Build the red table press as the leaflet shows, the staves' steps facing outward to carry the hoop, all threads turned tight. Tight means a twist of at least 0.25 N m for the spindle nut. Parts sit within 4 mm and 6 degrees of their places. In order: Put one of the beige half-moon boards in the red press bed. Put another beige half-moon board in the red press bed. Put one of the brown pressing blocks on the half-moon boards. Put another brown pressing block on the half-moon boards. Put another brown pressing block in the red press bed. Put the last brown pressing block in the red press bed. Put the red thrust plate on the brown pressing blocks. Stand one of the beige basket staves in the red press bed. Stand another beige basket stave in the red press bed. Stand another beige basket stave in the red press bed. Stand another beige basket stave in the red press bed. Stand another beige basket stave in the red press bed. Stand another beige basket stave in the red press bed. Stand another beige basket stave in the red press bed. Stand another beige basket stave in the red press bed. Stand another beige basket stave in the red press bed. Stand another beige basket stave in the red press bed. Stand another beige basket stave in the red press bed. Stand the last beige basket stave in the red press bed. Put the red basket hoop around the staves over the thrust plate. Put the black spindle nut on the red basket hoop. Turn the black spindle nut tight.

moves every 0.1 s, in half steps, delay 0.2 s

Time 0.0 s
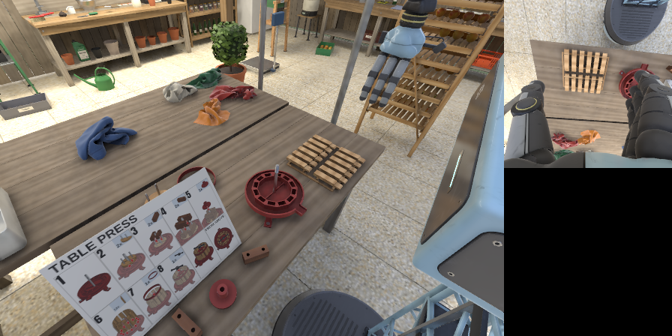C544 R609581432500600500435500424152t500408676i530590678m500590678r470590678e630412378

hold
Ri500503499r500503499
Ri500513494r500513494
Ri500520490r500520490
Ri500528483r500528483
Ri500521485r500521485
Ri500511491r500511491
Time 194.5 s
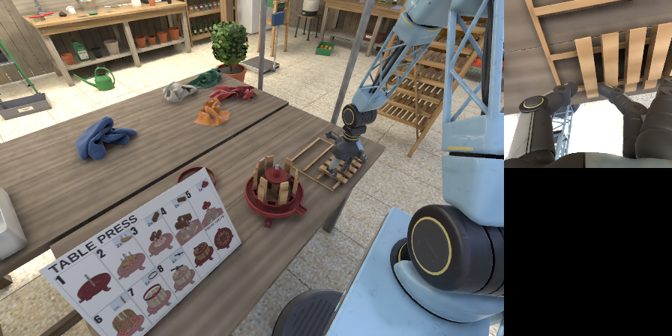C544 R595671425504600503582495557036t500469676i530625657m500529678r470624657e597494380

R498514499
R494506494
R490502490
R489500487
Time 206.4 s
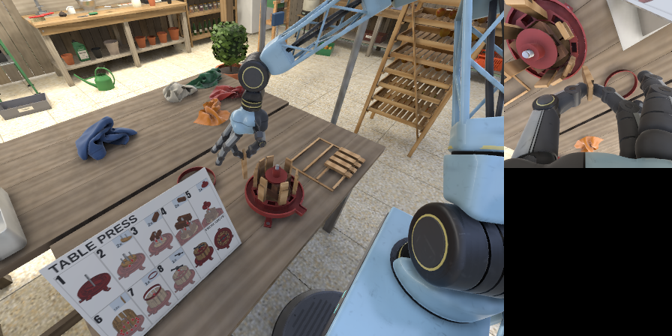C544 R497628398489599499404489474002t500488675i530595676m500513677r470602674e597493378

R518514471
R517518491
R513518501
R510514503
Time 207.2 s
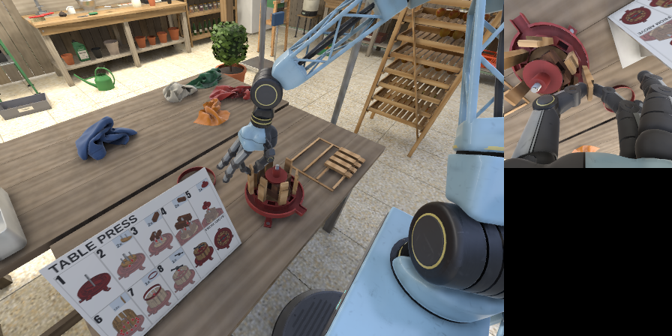C544 R502633390488599497405487472002t500488675i530595676m500513677r470602674e599491377

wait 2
R508502502
R516504504499500502500
R519504506
R518504505499500502500
R514504503499500502500
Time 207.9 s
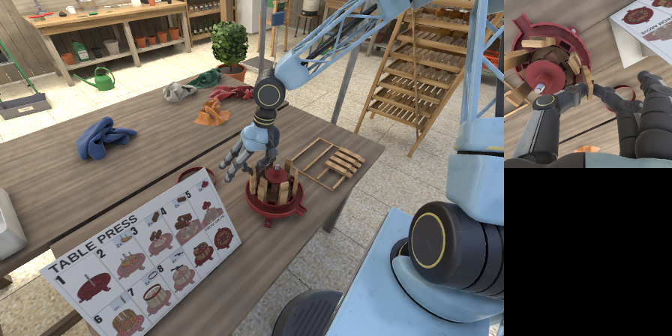C544 R505634391487599496405486472002t500488675i530595676m500513677r470602674e602491377

R514504503
R511502501
R504500500
R502502501502500501500
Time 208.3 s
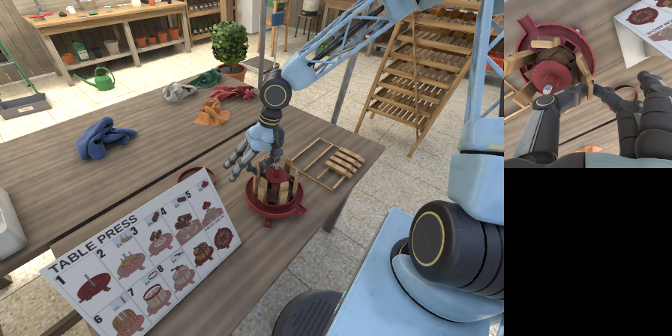C544 R508635392486599496405485472002t500488675i530595676m500513677r470602674e604492376

hold
R500504500
R500504500
R500506500
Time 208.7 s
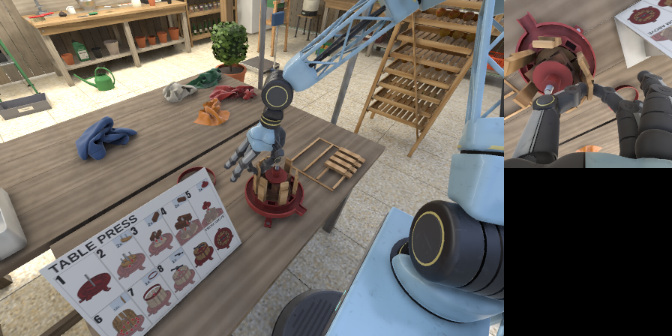C544 R508635392486599497405485472002t500488675i530595676m500513677r470602674e604491376

R500508500e503510511
R500510500e503510511
R500510500e499506506
R501506498e498502503
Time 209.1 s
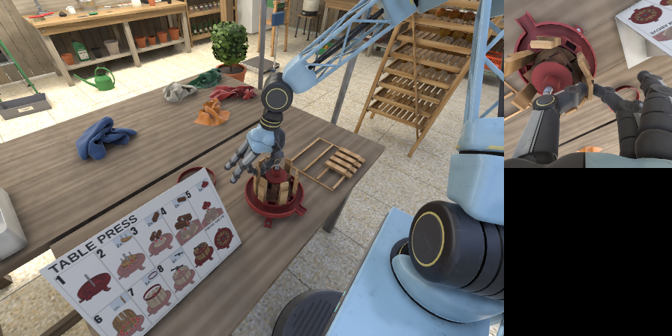C544 R508637392486599496405485472002t500488675i530595676m500513677r470602674e604493378

hold
hold
hold
R498506499499500497500
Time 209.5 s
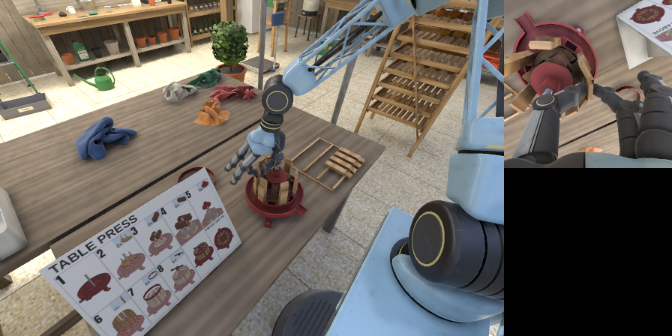C544 R508638392486599496405485472002t500488675i530595676m500513677r470602674e604493378

R497512501500500496500
R497516501501500494500
R500514500502500492500
R501512498501500494500
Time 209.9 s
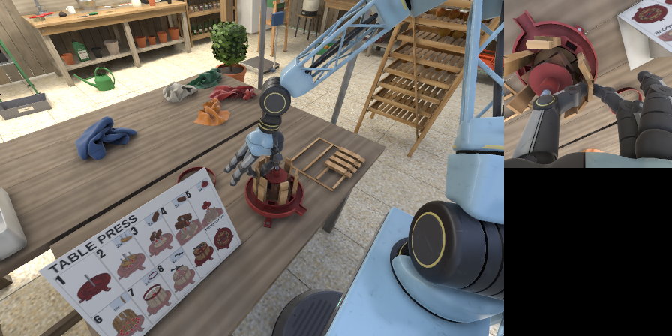C544 R508640392488599497405488472002t500488675i530595676m500514677r470602674e601494380

R501510498
R502506501501500498500
hold
hold
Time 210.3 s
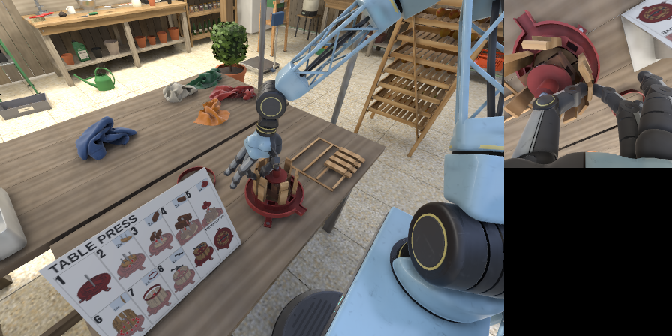C544 R508642392491600497405490472002t500488675i530595676m500514677r470602674e598494380

R503502499t500519491m500469483r500505497
R503500499t500507497m500489495r500502499
Rt500499500m500500501r500501500
Rm500501500r500499500
Rt500499500
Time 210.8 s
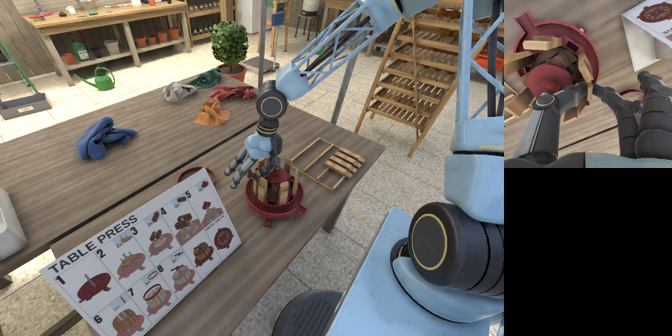C544 R508642392491600497405490472003t500487675i530595676m500514677r470603674e598494380

R500500500m500500499r500498502
R500494500t500496500i500505497m500503500r500501500
R498484499t500492500i500514493m500505500r500508495
R500470500i500519489m500505500r500514491
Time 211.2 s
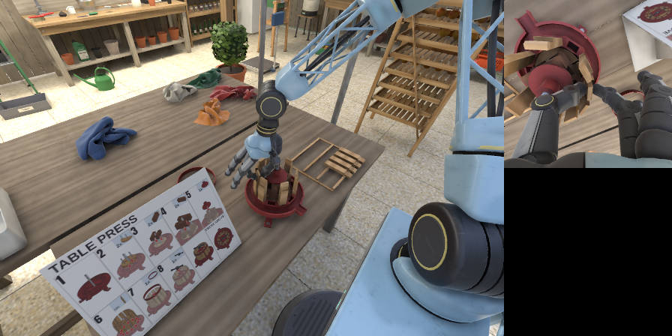C544 R508642392491600497404491472007t500485676i530595676m500516678r470601674e598494380

R500464500i500519488m500502500r500517487
R500476500t500498500i500515489r500515489
R500492500i500511492m500499500r500508494
Rr500505496
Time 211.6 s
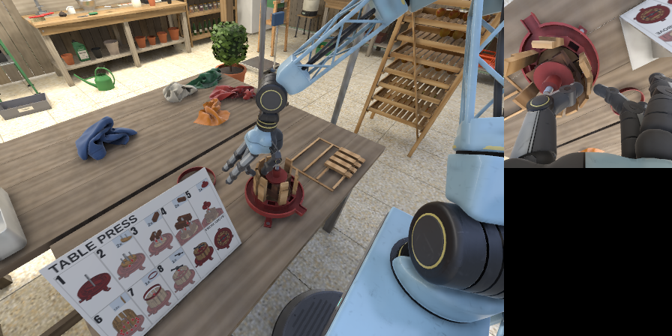C544 R508635392491600498404491472019t500478676i530618663m500520678r470616664e600491376

Ri500503497r500505495
Ri500502498
Rr500505496
R500494504500506500500t500496500i500505496m500504500r500503497
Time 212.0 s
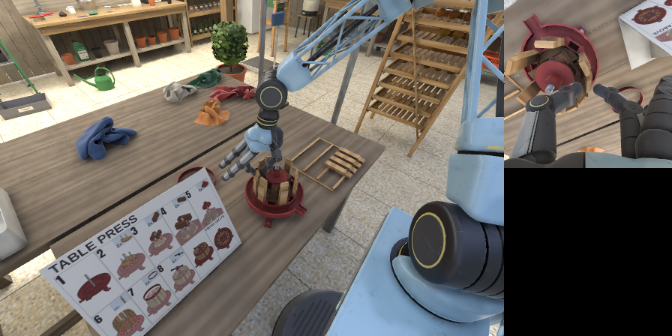C544 R508635392491600497404491472018t500478676i530622660m500520678r470620661e600491376

R500482512500516500500t500492500m500508500
R506466526500532496500t500492500i500502498m500508500r500505496
R514446545499552493500r500505496
R532444562500570491500e495464451
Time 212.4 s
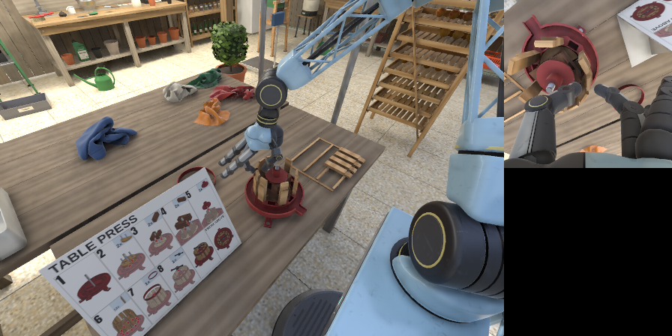C544 R508633394491600498402491480028t500474676i530625657m500525678r470619662e600488373

R559458575499582490500r500503497e500472459
R582482578498584492500e506480469
R596502575498582495500e512488479
R602514567499580497500e514492487
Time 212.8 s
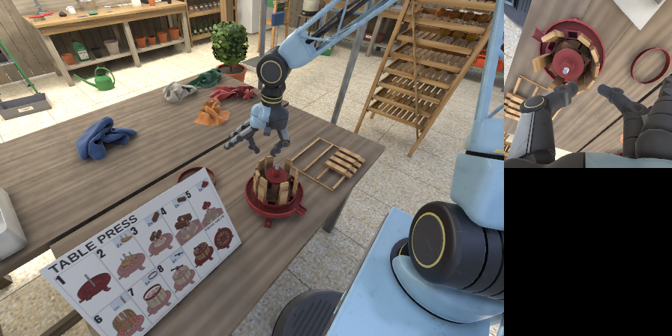C544 R520623410498600500409498542035t500470676i530625657m500528678r470624657e600482364

R605524562501578498500e517498494
R607534555501574498500
R608542549501572498500
R608548540501570498500
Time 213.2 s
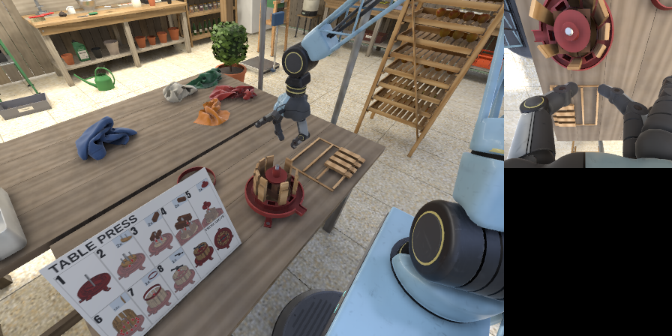C544 R540626422499600500443500582035t500470676i530625657m500528678r470625657e604481363

R608554529503568499500
R608560520503570499500e517512514
R606562511503572499500e515514518
R605564509504576497500e507514520
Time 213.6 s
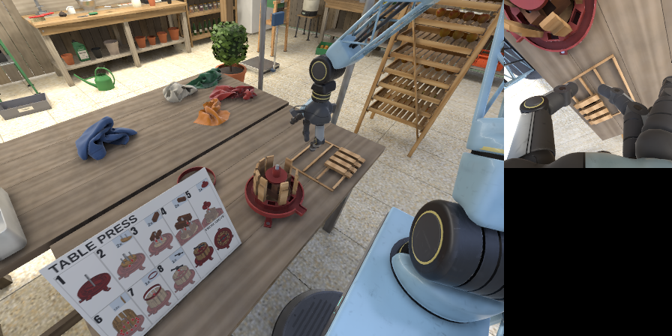C544 R564638431500600500494500600035t500470676i530625657m500528678r470625657e608484365

R604566506504580497500
R599566503504580497500
R593566502505574496500
R573564500505562496500
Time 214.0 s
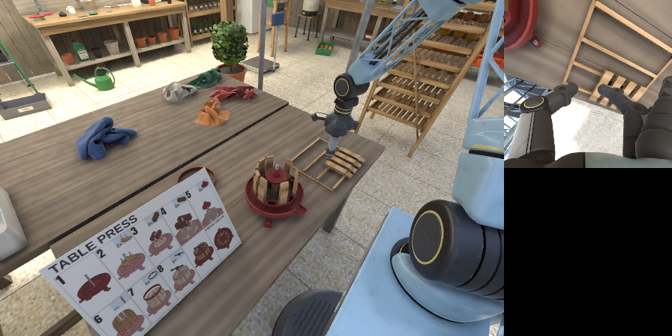C544 R587652433501600501551499586035t500470676i530625657m500528678r470625657e610488371

R548558500502542497500
R528548500502524497500
R510536499
R499522497
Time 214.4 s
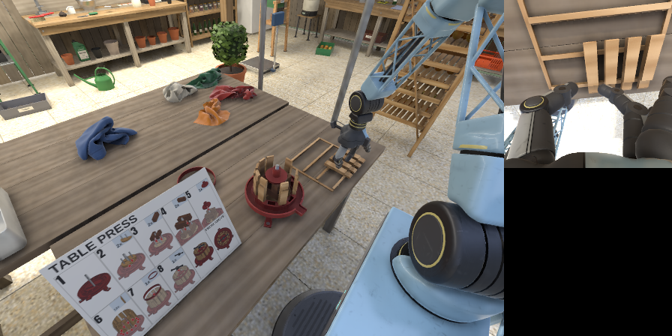C544 R602665433503600502581496558035t500470676i530625657m500528678r470625657e608494379

R498512499
hold
hold
R500500500
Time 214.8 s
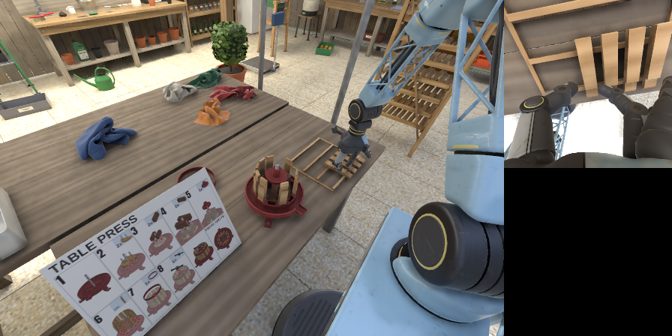C544 R602670433504600503582495556035t500470676i530625657m500528678r470625657e606496381

hold
hold
R501512498
R502522497
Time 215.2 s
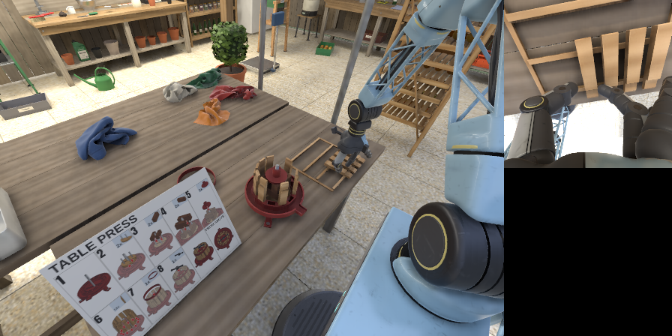C544 R602670433504600503582495557035t500470676i530625657m500528678r470625657e606496381

R501522498
R498514499e508510509
R494506494e505504503
R492502491e494498499
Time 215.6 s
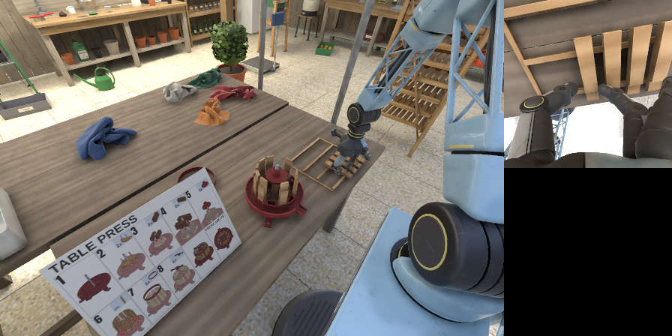C544 R603674433504600503582495557035t500470676i530625657m500528678r470625657e607499384

R489500487e489496496
R489500487e490496497
R494504494e495502504
R499510502e500508509
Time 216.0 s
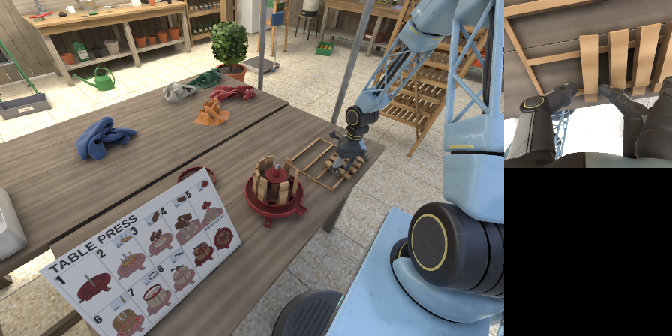C544 R601674431504600503582495556035t500470676i530625657m500528678r470625657e605499384

R503514504e501510510
R502512501e500510509
R500506500e497506505
Re499502502
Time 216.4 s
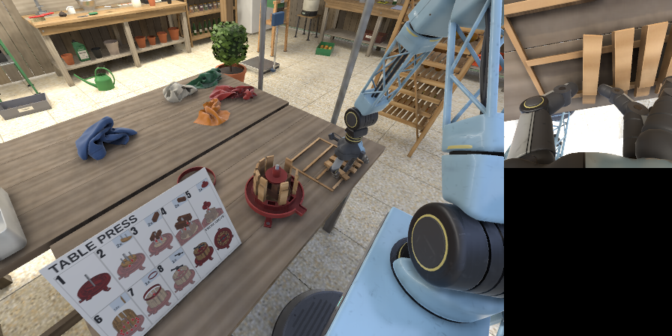C544 R601676431504600503582495556035t500470676i530625657m500528678r470625657e605501386

hold
hold
Rt500503500m500497500
Rt500505500m500496500
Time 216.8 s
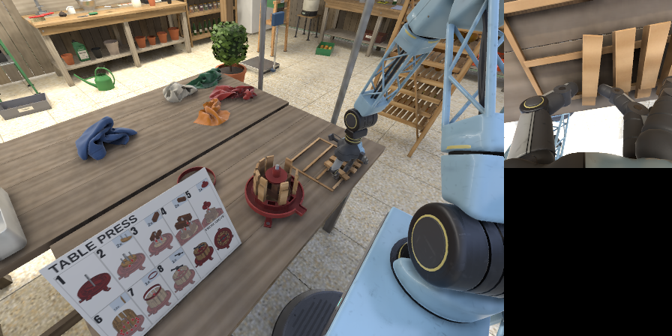C544 R600677431504600503582495557035t500470676i530625657m500528678r470625657e605501386

hold
Rt500505500m500496500
Rt500505500m500496500
Rm500496500
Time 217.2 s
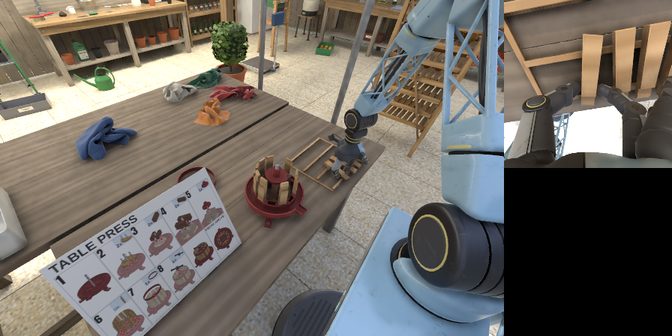C544 R600677431504600503582495557027t500474676i530625657m500524678r470625657e605501386

Rt500501500i500499501m500499500r500499501
Ri500497502r500498502
R501490503503498504500t500500499i500497503r500497503
R502472508508498507500i500497502r500497503
R502452513513500510500i500498502r500498501
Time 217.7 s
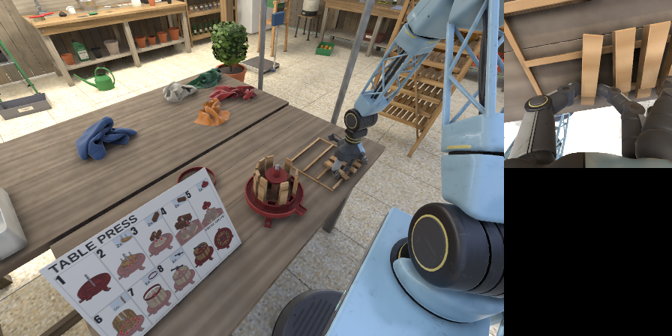C544 R600676431503600503582495557025t500476676i530623659m500524678r470623658e606500385

R493440517516500512500
R486438522518500513500t500501500r500501499
R484444525516500512500
R485452523511500509500
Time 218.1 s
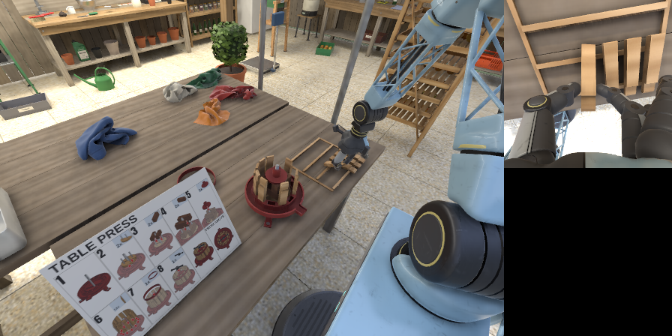C544 R598663436495598516582495557025t500475676i530621660m500524678r470618663e613492375

R486462522
R489476515495500497500m500498499
R497490505482500487500
R501500498473500483500
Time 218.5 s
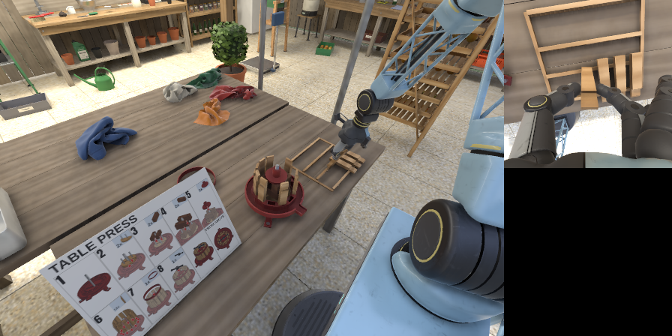C544 R596656439493598518582495557025t500475676i530621660m500524678r470620662e615488370

R501504498471500482500
R503508499477500485500
R501516498
R501518498497500496500
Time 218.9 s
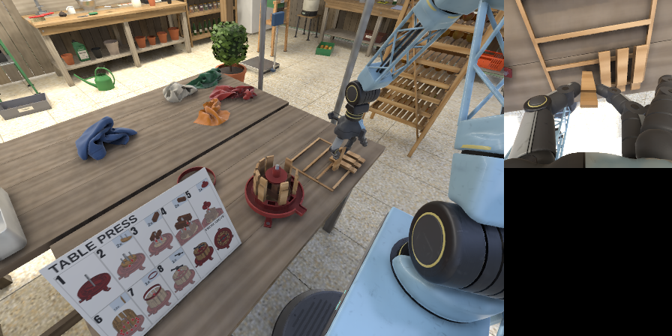C544 R596657439505600499582496557025t500475676i530621660m500523678r470620661e606492376

R501514498
R498510499
hold
Rm500499500
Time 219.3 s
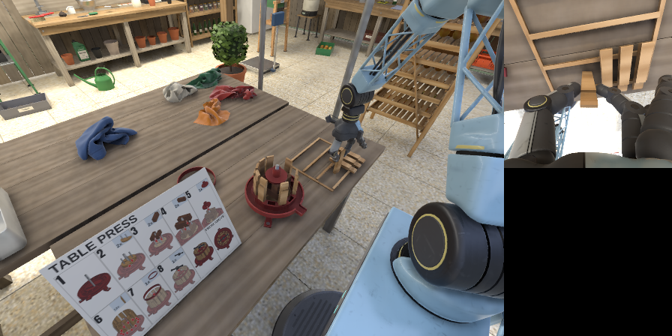C544 R596660439507600498582496557025t500475676i530621660m500523678r470620661e605493378

hold
hold
R504502497503500504500
R506502494506500506500
R506500494504500505500
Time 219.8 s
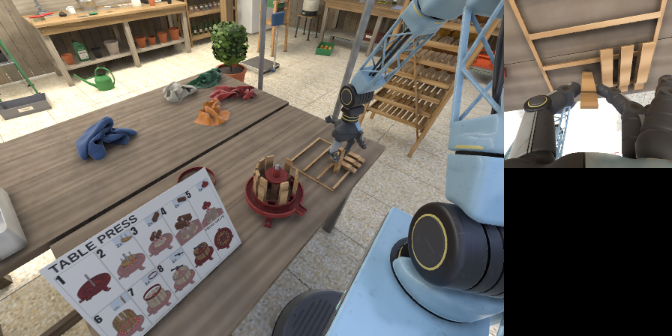C544 R597660438506600499582496558025t500475676i530621660m500524678r470620661e605493378

hold
R500500500502500501500
hold
R501500498
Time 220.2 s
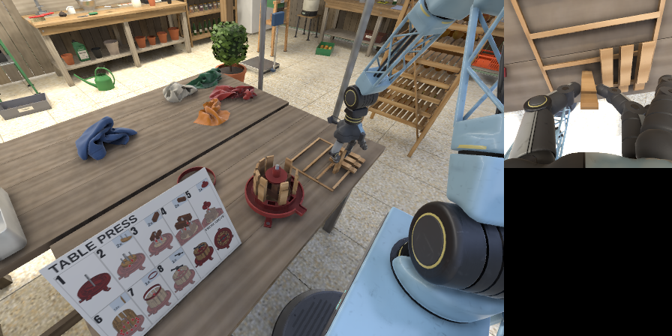C544 R597660438504600501582496557025t500475676i530621660m500524678r470620661e607493377

hold
Rr500502498
Rt500501500m500499500r500501499
Rt500499500m500501500r500501500
hold
Rt500498500m500502500
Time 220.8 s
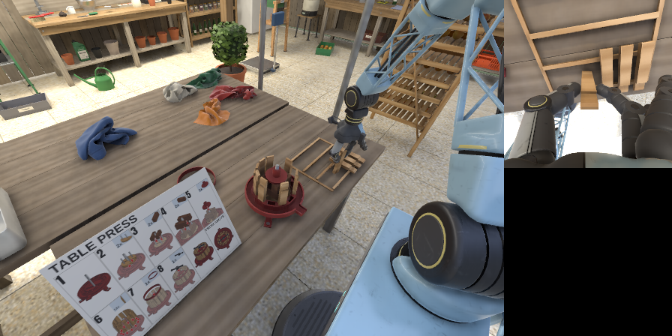C544 R597660438503600502582496557025t500475676i530621660m500524678r470618663e607493377

Rt500498500r500501500
Rt500496500i500501499m500504500
Rt500495500i500502498m500504500r500503498
Ri500503497r500503497
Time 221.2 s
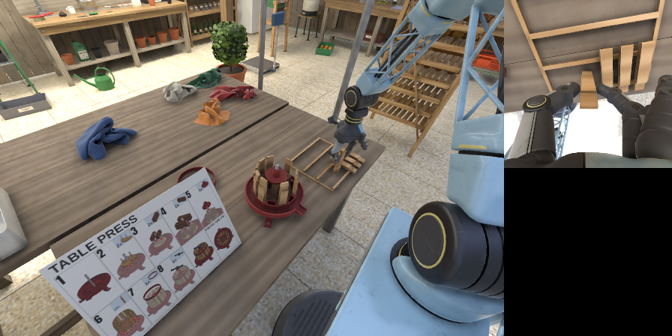C544 R597660438503600502582496557030t500473676i530621660m500526678r470620661e607493377

Rt500497500r500504496
R500498500500496500500i500502498
R500490500500478500500r500502498e518496492
R501482498500454500500i500501499e530492483
